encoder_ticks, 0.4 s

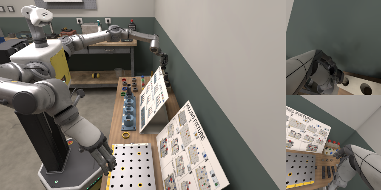R joints 46 133 -61 108 -81 43 -141, 413 -617 294, 0 0 -100, 81 -59 0, 104, tips 9 -10 133, 25 112 135, 7 113 135, -11 113 131. L joints 88 51 -101 43 -102 53 -117, 851 430 145, 6 6 -100, -75 -65 -8, 21, tips 16 -32 134, 27 -69 135, 5 -69 136, -11 -64 131. Torso joints 687. Base. Camera 524 -953 735, 8 83 -55, 100 -10 0
2568,3566,1350,3282,1123,2540,439,104,9,-10,133,25,112,135,7,113,135,-11,113,131,3051,2627,898,2539,886,2654,714,21,16,-32,134,27,-69,135,5,-69,136,-11,-64,131,687,0,0,2048

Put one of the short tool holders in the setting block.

2568,3566,1350,3282,1123,2540,438,104,9,-10,133,25,112,135,7,113,135,-11,113,131,3149,2687,843,2773,843,2730,884,6,19,-65,120,22,-47,127,6,-58,131,-11,-64,131,687,0,0,2048
